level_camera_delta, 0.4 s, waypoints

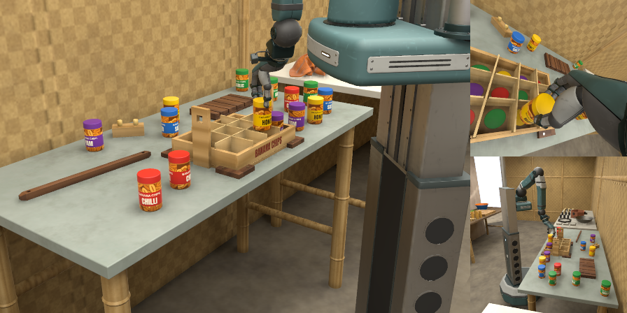R 74 416 1475, -1 100 0, -35 0 94, 47, tips 15 15 124, 22 77 125, 4 77 125. Base. Camera 572, 0 37 93, 100 1 0

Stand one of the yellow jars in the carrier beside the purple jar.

R500544502499501501485t501511499i499494499m500495499 B500500500
